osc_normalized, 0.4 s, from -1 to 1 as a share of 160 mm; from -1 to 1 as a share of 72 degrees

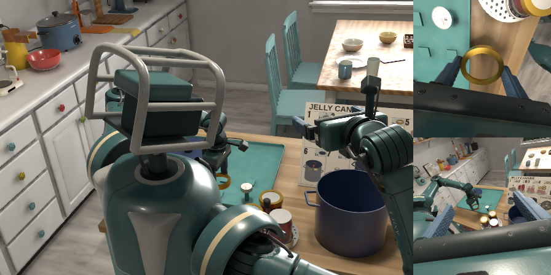R 291 -205 1454, 45 86 -24, 89 -46 1, 110. L 384 264 1020, 1 1 -100, -90 -43 -1, 73. Base. Camera -344 -677 1876, 51 69 -51, 78 -63 -8

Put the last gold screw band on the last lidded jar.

[0.000, 0.000, 0.000, 0.000, 0.000, 0.000, -1.00, 0.106, -0.533, 0.126, -0.001, -0.002, 0.198, -0.11, 0.000, 0.000, 0.000]
